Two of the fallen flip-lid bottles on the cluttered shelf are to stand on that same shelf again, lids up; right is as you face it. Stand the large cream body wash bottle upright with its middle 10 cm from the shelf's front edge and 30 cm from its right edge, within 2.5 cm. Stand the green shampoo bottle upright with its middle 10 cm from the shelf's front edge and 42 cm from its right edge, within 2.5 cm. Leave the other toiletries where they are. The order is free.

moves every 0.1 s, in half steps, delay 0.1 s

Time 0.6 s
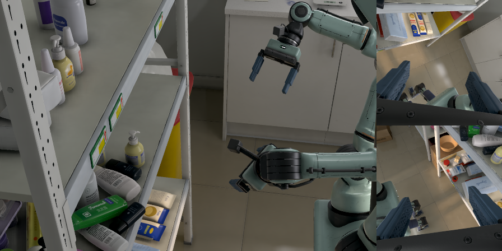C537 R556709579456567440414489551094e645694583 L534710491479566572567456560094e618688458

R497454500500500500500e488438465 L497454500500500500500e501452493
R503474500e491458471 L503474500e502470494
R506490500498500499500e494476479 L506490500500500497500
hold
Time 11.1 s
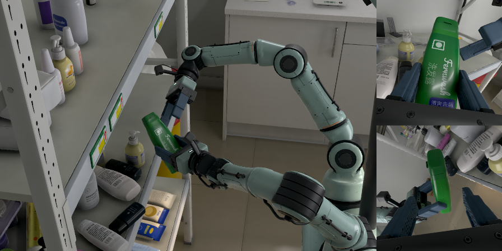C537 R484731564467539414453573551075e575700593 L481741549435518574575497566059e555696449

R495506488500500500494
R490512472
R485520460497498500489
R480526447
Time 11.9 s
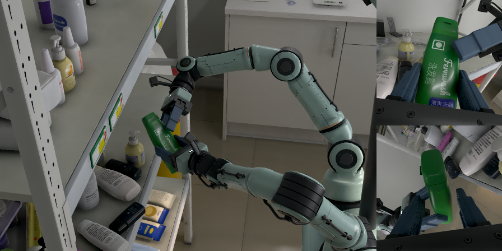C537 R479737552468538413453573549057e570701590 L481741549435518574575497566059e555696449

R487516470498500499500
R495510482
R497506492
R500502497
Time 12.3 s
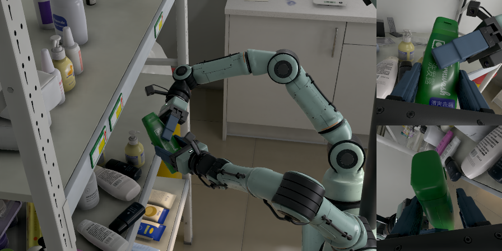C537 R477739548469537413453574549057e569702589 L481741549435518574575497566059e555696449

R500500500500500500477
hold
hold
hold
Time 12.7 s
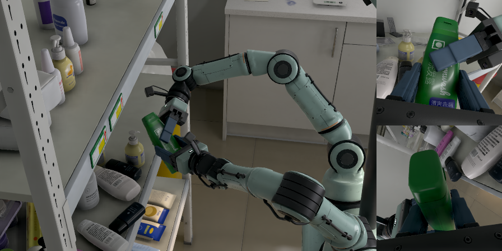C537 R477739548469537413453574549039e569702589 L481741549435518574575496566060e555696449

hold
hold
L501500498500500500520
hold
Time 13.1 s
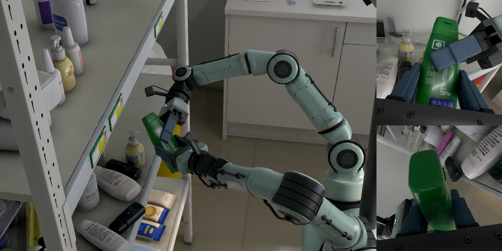C537 R477739548469537413453574549039e569702589 L481741549435518574575497566059e555696449

hold
hold
R499496502 L503500497
R495494506 L508498491
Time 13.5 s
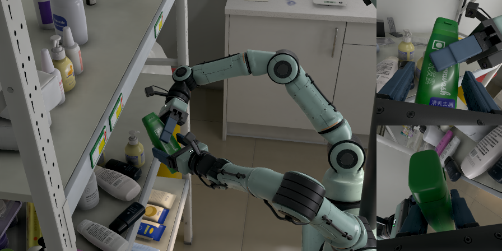C537 R477739548468538413453574549039e569702589 L482741549435518574575496566079e556696449

R490490515501500498500 L520494477e523494480
R483484528504502501500 L534490461e539490465
R484478545512506505500 L536490449497500500500e548488460
R490474560518510510500 L531496447494498498500e549486466
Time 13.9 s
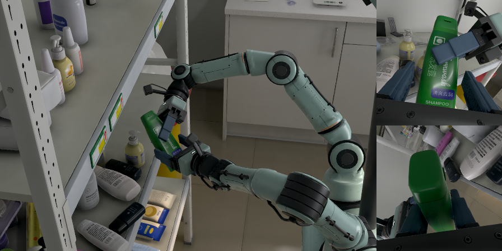C537 R475738551468539414453572551039e567703589 L485740544435518574575497566079e560695445

R493472574525516514500 L504508456490494494500e533488484
R494474585532518518500 L467522468482488487500e509492508
R488478593537520519500 L430534476478486483500e486496528
R478484598538522520500 L408540478473486479500e473498546
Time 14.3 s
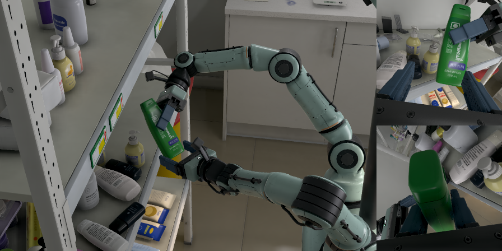C537 R474734562459547422453562563039e572700590 L484741538433524570572498569080e563693444

R465490600538522520500 L399542472471488475506e470496559
R454498601537522522500 L399540467471490472500
R444506597537522522500 L401534464474492472500
R435514589537522522500 L404532464476494473500
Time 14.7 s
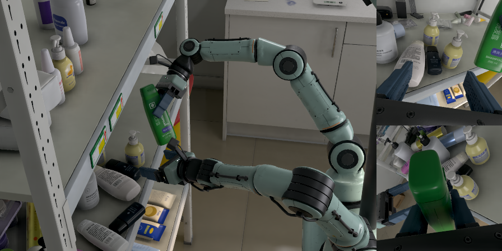C537 R469733577445556439455542579039e573700590 L469748534434543561568499574086e559693454

R429520581538524523500 L413528466477494477500
R425524567537524525500 L432524472480494483500
R425532552537522525500 L453516480485494490500
R430536540534522525500
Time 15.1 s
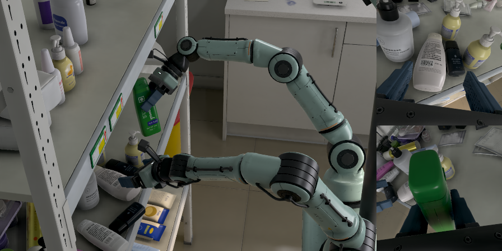C537 R458736589431559458462520590039e569702590 L456752530439558554566499576086e554694464

R442544526528518519500
R459550517519514514500 L497502497498498499500
R475552507513508509500
R487546502
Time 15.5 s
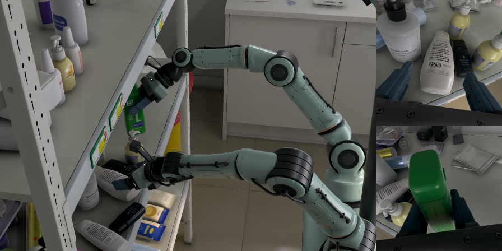C537 R449743594422557473469502595039e567704588 L454753529439560551564500577086e553694466

R496532502
R500518500
hold
hold
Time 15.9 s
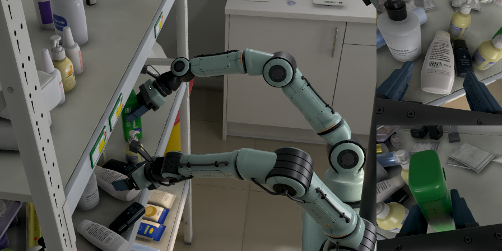C537 R448748594421556476470500595039e566704589 L454753529439560551564500577086e553694466

hold
hold
R500500500
R500504500
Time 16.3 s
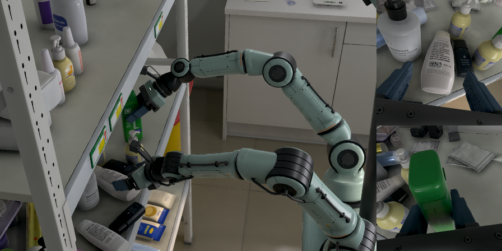C537 R448749594421556475470500595039e566704589 L454753529439560551564500577086e553694466

R500510500
R500514500
R500514500
R500514500
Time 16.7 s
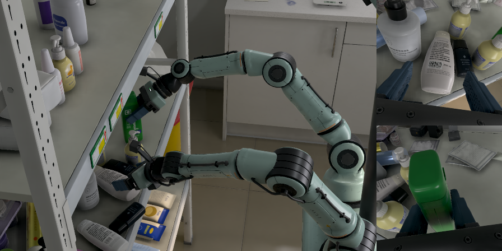C537 R448750594421556476470500595039e566705589 L454753529439560551564500577086e553694466

R501514498
R500498500
R500498500
hold
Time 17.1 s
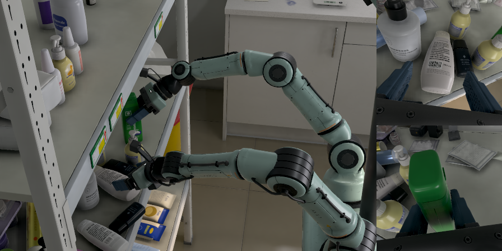C537 R448751594421556476470499595039e566705590 L454753529439560551564500577086e553694466

hold
hold
hold
R500500500500500500522
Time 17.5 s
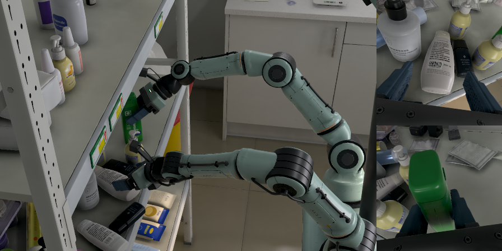C537 R448751594421556475470500595039e566705589 L454753529439560551564500577086e553694466

hold
hold
hold
hold
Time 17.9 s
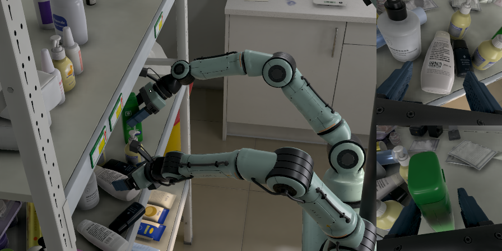C537 R448750594421556476470500595061e566705589 L454753529439560551564500577086e553694466

R507498501 L499504502
R514494505 L493512505
R532486509 L488526511
R548478515500500500509 L480542517
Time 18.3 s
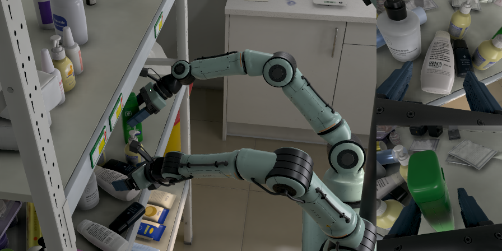C537 R450750594421556476470500595061e568703590 L453755529439560551564500577086e552695466

R565472520 L474552520
R574466525500500500505 L470556522
R569470521 L473552522
R558474516 L476546521
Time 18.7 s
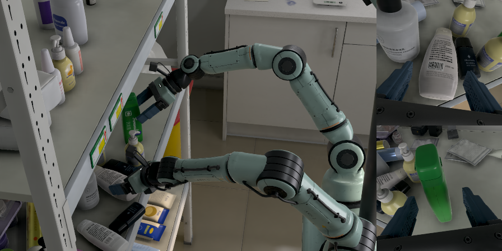C537 R460745598421556476470499596075e577697592 L449763533439560551564500577086e546699469

R537484509 L476538519
L478534516
L482526514
L488520511
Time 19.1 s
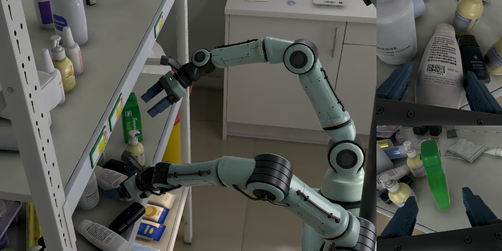C537 R465743599421556476470500595075e582695592 L446768535439560551564500577086e542703471

R500500503 L491512508
hold
hold
R500500500 L500502500500500500485
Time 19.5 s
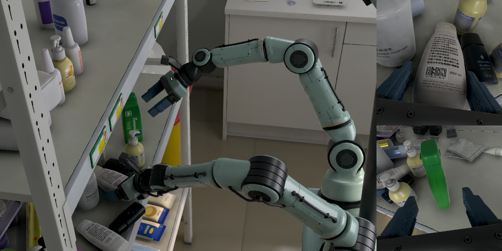C537 R465743599421556475470500595075e582695592 L445770536439560551564500577086e541705472

hold
hold
hold
hold
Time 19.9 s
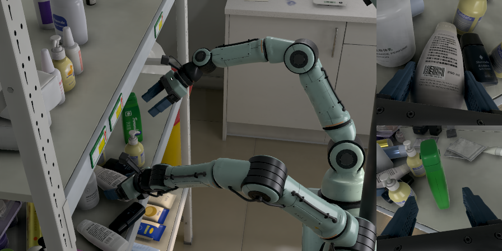C537 R465743599421556475470500595075e582695592 L445770536438560551564500577078e541705472

hold
L500502500500500500504
hold
hold
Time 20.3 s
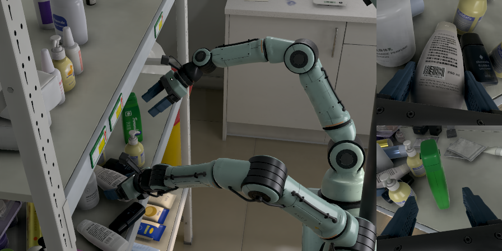C537 R465743599421556475470500595075e582695592 L445770536438560551564500577078e541705472

hold
hold
hold
hold
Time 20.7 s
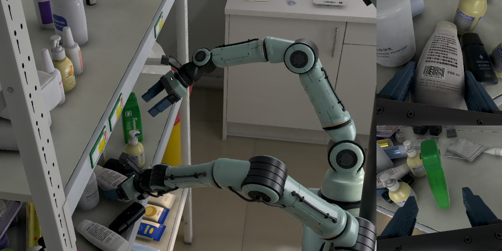C537 R465743599421556475470500595075e582695592 L445770536438560551564501577078e541705472

hold
hold
hold
R503498497497500497500 L501492498
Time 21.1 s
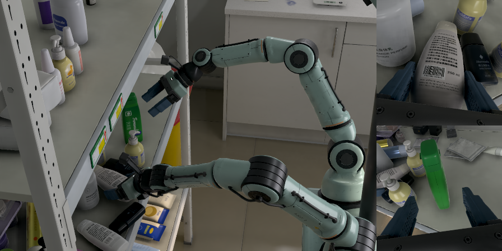C537 R465743599421556475470500595075e582695592 L445770536438560551564501577078e541705472

R508498494491498495500 L503482497
R516494488482496490500 L508460494
R524490481474494485500 L512440489
R531486477468494479500 L522422490504500501500
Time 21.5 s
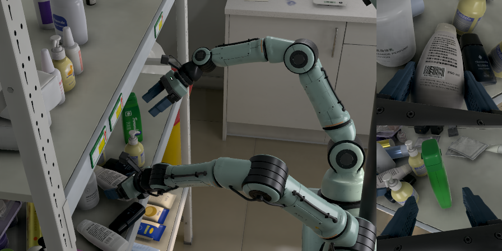C537 R467742598424557470469508595075e582695592 L446766535439560551564500577077e543702472

R534484474462492477500 L531414492507502504504
R537484474460492476500 L548410503516506509500
R537484474460492476500 L563412510522510514500
R534484477463492478500 L571422517526512515500
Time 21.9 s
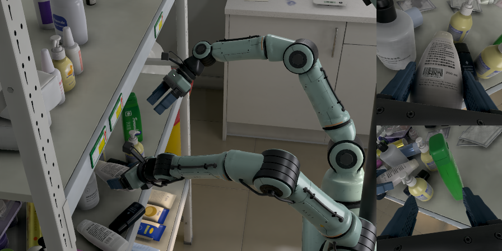C537 R471740594431559457468528590075e581696593 L451754535438557555565498576076e550697466

R530484478468492479500 L574432519528512517500
R526486480471492482500 L571444522528512517500
R524486479472494483500 L571456525525512517500
R524486479472494483500 L574464528526512515500
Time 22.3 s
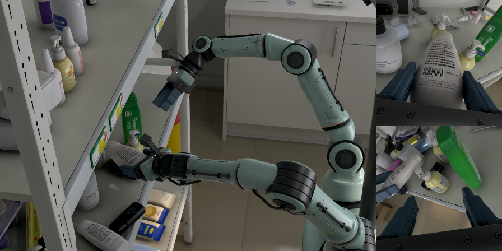C537 R476738590440557443469549582075e580697594 L463744538438541567571493570076e553697452

R527484476471494482500 L580472536528514517500
R531484468468492479500 L587486547532516518500e463580412
R531482458465492477500 L590494555534518519500e445600423
R534482450463492475500 L586502562534518519500
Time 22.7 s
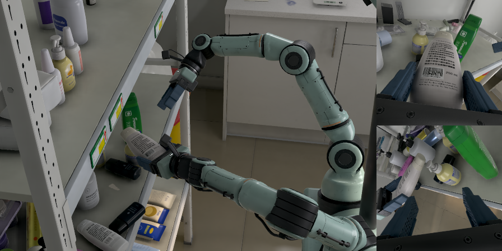C537 R480735587447553434471562573075e579698595 L474742543440528575576490565076e549707439

R535482443463492475500 L578502560532516518500
R534484437463492475500 L560502550525514514500
R530484439466494478500 L541502536519510509500
R525488447472496483500
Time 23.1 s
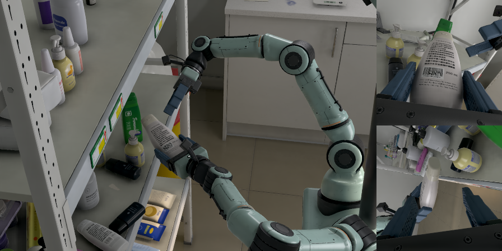C537 R485733578456545422478579558075e580698595 L485743552445510583582487556076e540722434

R517490462481496488500
L505500504
hold
hold
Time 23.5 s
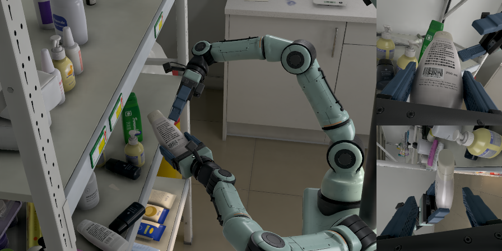C537 R488731572461539417482586549075e580697594 L487743554446507584583486554076e538725434

hold
hold
hold
hold
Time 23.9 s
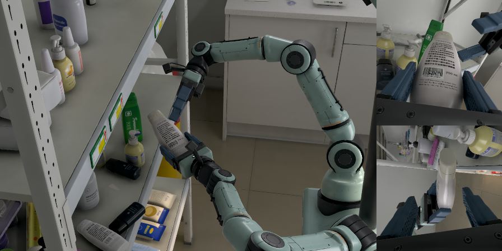C537 R488731572461539417482586548075e580697594 L487743554446507584583486554076e538725434

hold
R498502499
R498506496497502497500
R495514490493502496500
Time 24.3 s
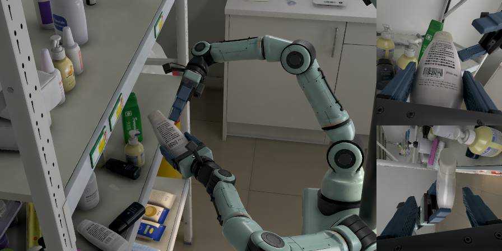C537 R488732572461539417482586548075e580697594 L487743554446507584583486554076e538725434

R490524481488504492500
R484534470484504488492
R478540459484504488500
R474540448485502490492
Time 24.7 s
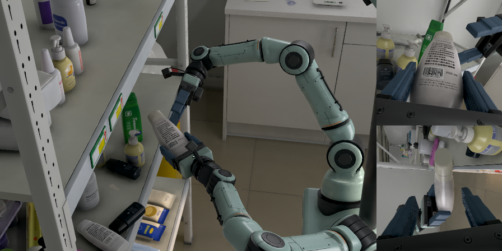C537 R486736568461535415488590542067e578699595 L487743554446507584583486554076e538725434

R474536442
R475528441
R478522452
R484514464
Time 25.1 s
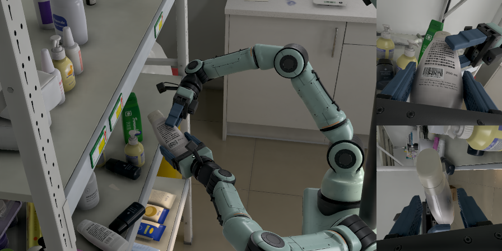C537 R482741560462532413490592539059e574700593 L487743554446507584583486554076e538725434

hold
hold
R498500496
R501500498500502500476
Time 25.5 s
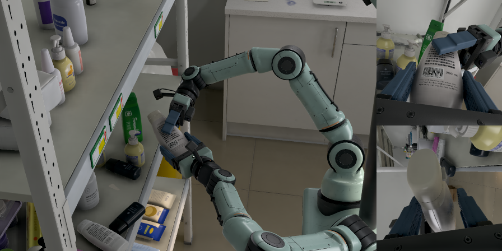C537 R481742557462532414490592539059e573701593 L487743554446507584583486554076e538725434

hold
hold
hold
hold
